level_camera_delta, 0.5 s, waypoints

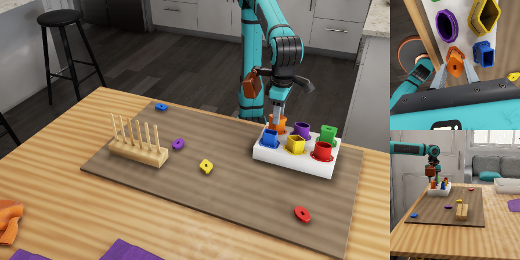R 241 667 975, 0 100 0, -44 0 -90, 39. Camera 1652, -2 59 81, 100 4 0

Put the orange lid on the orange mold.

R499497500500500500515
